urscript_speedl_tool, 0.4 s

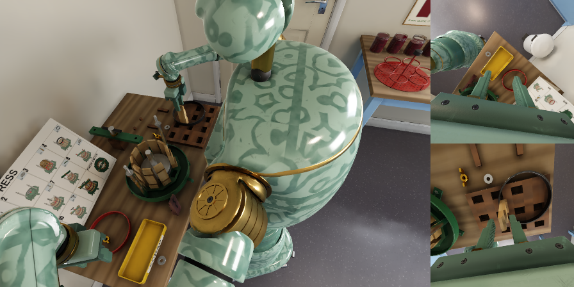R -204 680 730, 0 100 0, 27 0 96, 30. L -301 529 86, 0 100 0, -98 0 -18, 45. Base. Camera 1628, -5 80 60, 100 6 0

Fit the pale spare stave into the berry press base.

speedl(in_tool([0.000, 0.000, 0.015, -0.02, 0.00, 0.00]), a=5) # right
rq_move(254) # right
speedl(in_tool([0.000, 0.000, 0.000, 0.00, 0.00, 0.00]), a=5) # left
rq_move(151) # left
set_base([0.000, 0.000, 0.000])
